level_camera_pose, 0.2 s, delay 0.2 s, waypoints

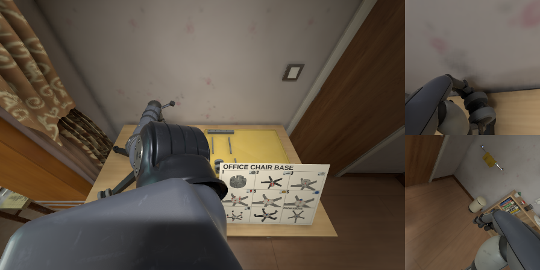R 490 238 -245, 0 100 0, 95 0 32, 96, tips 15 -12 123, 21 106 124, 4 106 125, -13 107 122, -28 104 102. L -278 682 729, 3 100 0, 47 -2 -88, 40, tips 16 -18 124, 24 -73 125, 7 -73 125, -10 -43 56, -22 -41 51. Base. Head 72 48. Camera 770, 0 74 67, 100 0 0
R622559189500600500595500532096t500500500i500500500m500500500r500500500l500500500 L430670432503600500547498412040t500500500i500500500m500500500r500500500l500500500 B500500500 E500500

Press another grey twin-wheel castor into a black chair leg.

R623559189 L431672432503600500547498412026t503463488i498519495m499519493r501501500l501501501 B500500501
